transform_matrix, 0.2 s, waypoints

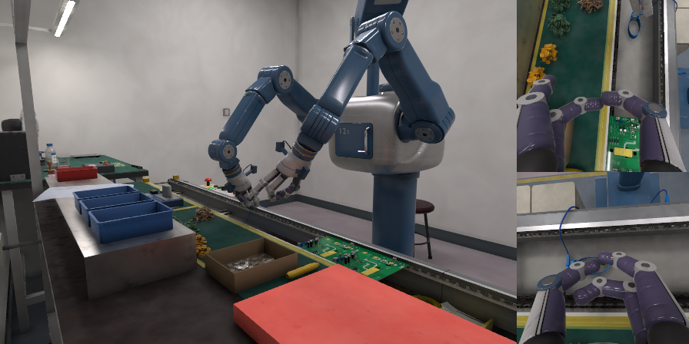R 480 -180 103, -49 -4 -87, -1 100 -4, 0, tips 0 -12 137, 12 1 140, -12 -22 98. L 570 63 197, 10 -56 -82, -99 -4 -10, 29, tips 0 6 126, 12 -74 147, -12 -6 129. Camera 1102 716 394, -58 -80 -15, -81 59 -1
right matrix: -0.874 -0.011 -0.486 0.480 0.011 0.999 -0.042 -0.180 0.486 -0.042 -0.873 0.103; gripper: 0.000; thumb: 0.000 -0.012 0.137; index: 0.012 0.001 0.140; middle: -0.012 -0.022 0.098
left matrix: -0.022 -0.994 0.104 0.570 -0.825 -0.041 -0.563 0.063 0.564 -0.098 -0.820 0.197; gripper: 0.029; thumb: 0.000 0.006 0.126; index: 0.012 -0.074 0.147; middle: -0.012 -0.006 0.129

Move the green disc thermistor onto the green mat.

right matrix: -0.907 -0.047 -0.418 0.508 0.008 0.992 -0.128 -0.162 0.420 -0.120 -0.900 0.117; thumb: 0.000 -0.009 0.135; index: 0.012 -0.006 0.137; middle: -0.012 -0.021 0.098
left matrix: -0.021 -0.994 0.105 0.570 -0.825 -0.042 -0.563 0.064 0.564 -0.098 -0.820 0.197; middle: -0.012 -0.006 0.128
